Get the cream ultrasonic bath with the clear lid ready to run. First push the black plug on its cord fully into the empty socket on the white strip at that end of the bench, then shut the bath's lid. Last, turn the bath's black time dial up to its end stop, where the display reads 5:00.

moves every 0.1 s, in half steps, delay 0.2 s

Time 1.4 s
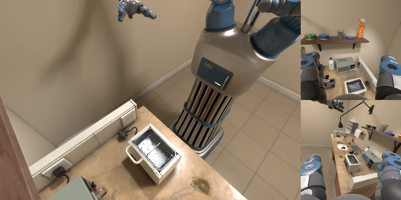C551 R483562419536507407409482464115t500428616i515570617m485570617e515502482 L559523312410507458457486589115t500572616i515429617m485429617e656474375

hold
R500504500 L500504500
R500514500e500514500 L500514500e500514500
R500528500e502530501 L500528500e502530501
R502540501e500540500 L502540501e502540501
R502548501e496546499 L502548501e497542497
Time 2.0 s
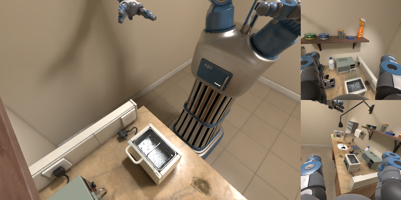C551 R483566419536507407409482464115t500428616i515570617m485570617e515506482 L559527312410507458457486589115t500572616i515429617m485429617e656477374

R500548500e497546500 L500548500e495542496
R500546500e497544500 L500544500e498542496
R500540500e500540500 L500540500e500540497
R502538501e500538500 L502540501e500540500
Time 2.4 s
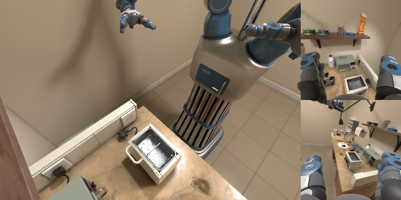C551 R483577419536507407409482464115t500428616i515570617m485570617e514516482 L559538311410507458457486589115t500572616i515429617m485429617e655487374

R502538501e500538500 L502538501e500540503
R500538500e500540500 L502538501e500540500
R500536500e500538500 L500536500e502540501
R500538500e502538501 L499536502e500540500
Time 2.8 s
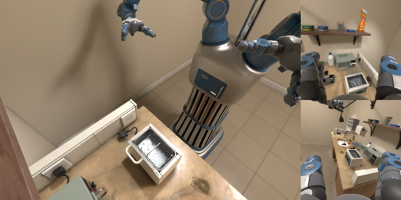C551 R483585419536507407409482464115t500428616i515570617m485570617e514525482 L559547312410507458457486589115t500572616i515429617m485429617e655496374

R500538500e500540500 L500538500e500540500
R502534501e503536500 L502534501e502540504
R502522501e506528500 L502522501e506534508
L500508500e503518505
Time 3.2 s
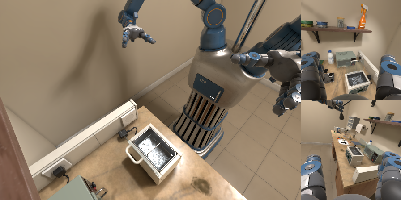C551 R483594419536507407409482464115t500428616i515570617m485570617e515533482 L559555312410507458457486589115t500572616i515429617m485429617e656504374

L500500500
hold
hold
hold
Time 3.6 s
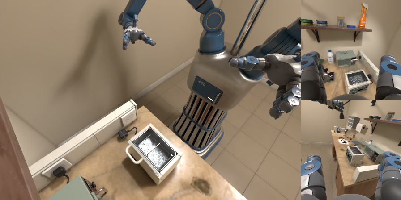C551 R483594419536507407409482464115t500428616i515570617m485570617e515535482 L559556312410507458457486589115t500572616i515429617m485429617e656507375

R501510472513504506500t500502500i500497500m500497500
R502518443526510512500t500509500i500491500m500491500
R504522432531512516500t500512500i500488500m500488500
R504524432531512516500t500511499i500489499m500489499
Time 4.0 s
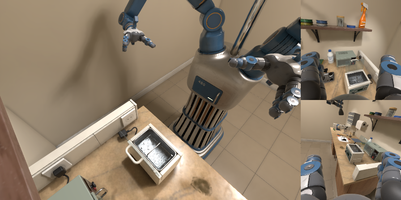C551 R483597413532518407408481465114t500431616i515567618m485567618e517532480 L559556312410507458457486589115t500572616i515429617m485429617e656507375

R503524433531512514500t500510499i500490499m500490499
R501524435531512514500t500511500i500489500m500489500
R501528432532512515500t500512500i500488500m500488500
R501528432531512516500t500512500i500488500m500488500
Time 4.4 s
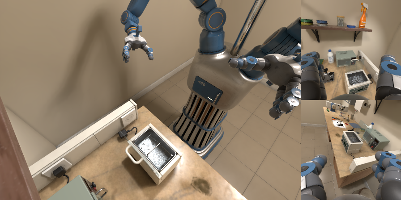C551 R484602398520542411408478468088t500444616i515554617m485554617e521526473 L559556312410507458457486589115t500572616i515429617m485429617e656507375

R500530431531512516500t500511500i500488500m500488500
R500534431532512515500t500505500i500496500m500496500
R497536431532512515500t500508499i500494499m500494499
R495540429531512516500t500502500i500498500m500498500
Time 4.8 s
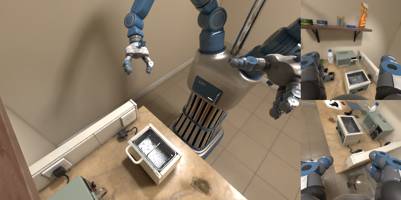C551 R484609382507563423408475471064t500456616i515542618m485542618e523524463 L559556312410507458457486589115t500572616i515429617m485429617e656507375

R494542428529512515500t500503500i500497500m500497500
R492542430528512514500t500513497i500488498m500488498
R490542435526510512500t500502500i500498500m500498500
R489544440522508511500t500507499i500494499m500494499
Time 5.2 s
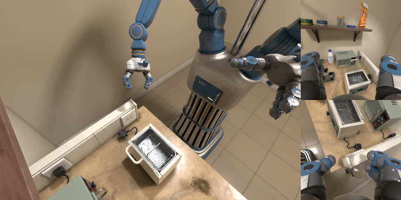C551 R483617368495577437408471472059t500459616i515540617m485540617e523524450 L559556312410507458457486589115t500572616i515429617m485429617e656507375

R488546444519508511500t500496501i500502501m500502501
R485548447518508510500
R485548450517508507500
R485550453517506507500
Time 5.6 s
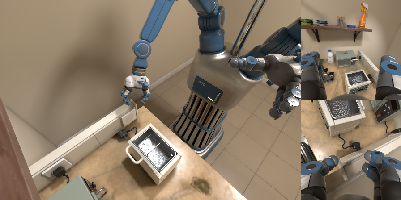C551 R479629353483586452409467473050t500463616i515536617m485536617e530532421 L559556312410507458457486589115t500572616i515429617m485429617e656507375

R484550454515506508500i500501500m500501500
R484552457512506508500
R483554461512504508500
R482556463510504506500
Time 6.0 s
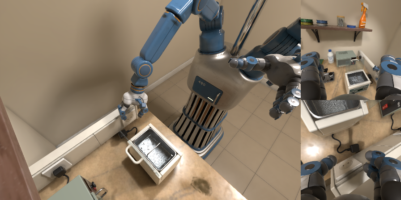C551 R476640342477590463410466474054t500461616i515537617m485537617e536545404 L559556312410507458457486589115t500572616i515429617m485429617e656507375

R482556466507504504500
R482552471506502502500
R488532484
R495510496
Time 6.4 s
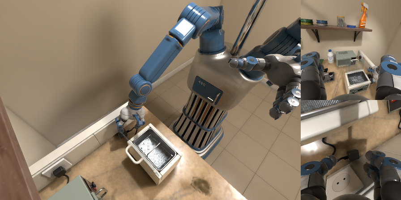C551 R472652334473592470410465473054t500461616i515537617m485537617e537563395 L559556312410507458457486589115t500572616i515429617m485429617e656507375

R500498500499500502500
R502498501
hold
R499504502
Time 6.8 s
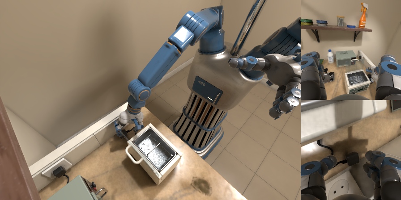C551 R472653334472591470411464473054t500461616i515537617m485537617e537565394 L559556312410507458457486589115t500572616i515429617m485429617e656507375

R489522501503496497500
R482540500507494495500
R479544500505496497500
R483536498501498498500
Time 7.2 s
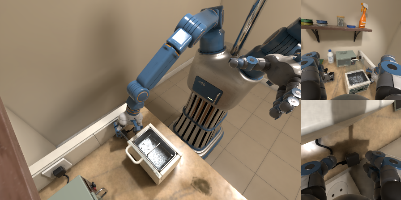C551 R469658334475593472411467470054t500461616i515537617m485537617e534571394 L559556312410507458457486589115t500572616i515429617m485429617e656507375

R487528499
R490524499
R490520499
R493518499
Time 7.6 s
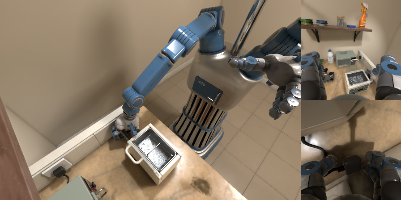C551 R466665334476593472410468469054t500461616i515537617m485537617e530581396 L559556312410507458457486589115t500572616i515429617m485429617e656507375

hold
hold
L500500500
hold
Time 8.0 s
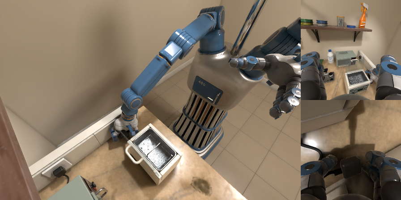C551 R465666333477593470411468469054t500461616i515537617m486537617e529583397 L559556312410507458457486589115t500572616i515429617m485429617e656507375

Rt500503500i500497500m499497500
R500508500t500508500i500491500m499492500
R501508498t500512500i500488500m499488500
Rt500508500i500493500m499493500
Rt500504499i500496499m499496499
Rt500510497i500493498m499490497
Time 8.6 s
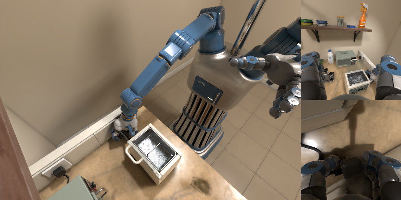C551 R465667333477593470410468469040t500468616i515529618m485532618e529584397 L559556312410507458457486589115t500572616i515429617m485429617e656507375

Rt500514494i500490496m500486495
R506500500
R506494500
R507484501
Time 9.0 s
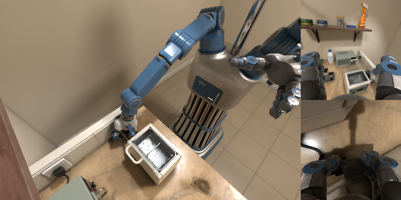C551 R465667333477593471410468469034t500471615i516523615m484532618e529583397 L559556312410507458457486589115t500572616i515429617m485429617e656507375

R511474502t500511496
R523470504
R534470506t500507498i499502501m502489497
R560472513502506501500t500504499i499504502m502492498e548426478
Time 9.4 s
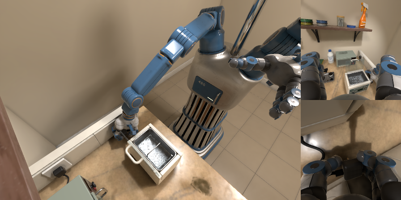C551 R467664334476593472410468469032t500471615i516520614m482532618e530580396 L559556312410507458457486589115t500572616i515429617m485429617e656507375

R581476520502510501500t500505499m502490498e562418480
R573484529500514500500t500507498i500501501m503489497e554434486
R553494536501518498500t500509497i500499500m503488497e543454493
R541498541501524498500t500510496i500497499m503486496
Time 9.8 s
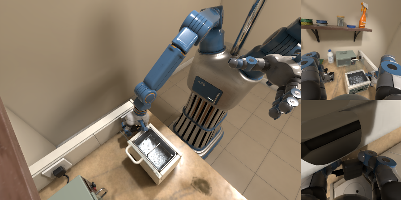C551 R482659338473593473409467476034t500471616i515522615m482532618e543561392 L559556311410507458457486589115t500572616i515429617m485429617e656507375

R538498541501530498500t500511495i500496498m503485495
R538496539501534498500t500511495i500496498m503484495
R537496537501536498500t500511495
R532498536503536497500
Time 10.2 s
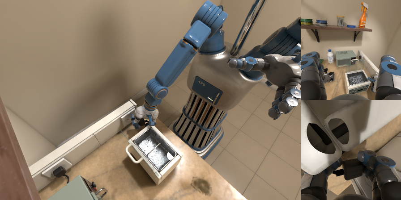C551 R489659346468592480406466496031t500473615i515519614m482533618e552554390 L559556311410507458457486589115t500572616i515429617m485429617e656507375

R526498534503538497500i500499500
R525498530501538498500
R524498527501536498500
R520498526501536498500
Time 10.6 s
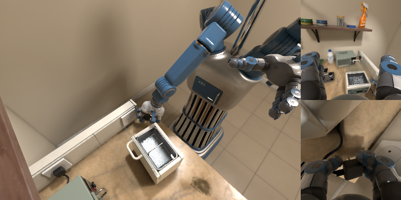C551 R494658352464593489408467520030t500473615i515518614m481533618e561555387 L559556311410507458457486589115t500572616i515429617m485429617e656507375

R517498523503536497500
R514498520503536497500
R512498516501538498500
R511498512500536497500
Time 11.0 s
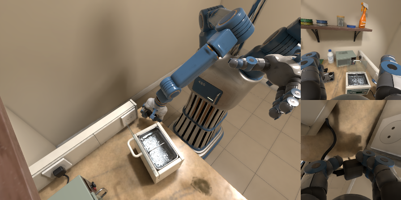C551 R498658357462593501419467549030t500473615i515518614m481533618e574560383 L559556311410507458457486589115t500572616i515429617m485429617e656507375

R508500509500536497500
R505500507501536498500
R503500503501536498500
R502500501500536497500
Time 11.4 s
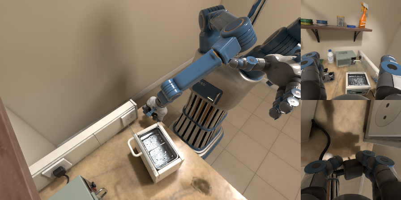C551 R499658359465593511436467570030t500473615i516518614m481533618e578567381 L559556312410507458457486589115t500572616i515429617m485429617e656507375

R500500503500536497500
R499500502498538499500
R500502500498538499500
R500502500498536499500e489526498
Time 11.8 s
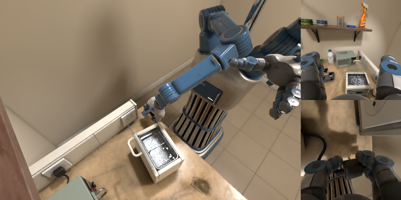C551 R499659359469593519456468584030t500473615i516518614m482533618e577571381 L559556312410507458457486589115t500572616i515429617m485429617e656507375

R499502502498536499500
R498504499496536499500
R498504499496536499500
R498504499497538500500
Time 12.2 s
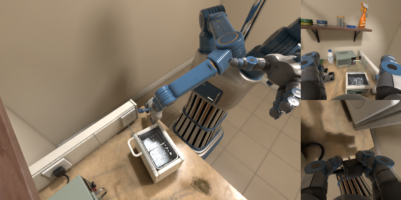C551 R499660359477594526485470594030t500473615i516518614m482533618e573578380 L559556312410507458457486589115t500572616i515429617m485429617e656506375

R496504499498538499500
R496504499497536497500
R496506499496538499500
R495506496497538500500
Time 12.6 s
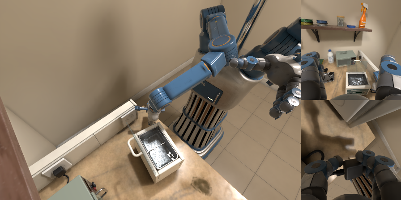C551 R498660359486595529512472595030t500473615i516518614m482533618e567580381 L559556312410507458457486589115t500572616i515429617m485429617e656506375

R495506496497534500500
R496504499497522500500
hold
hold
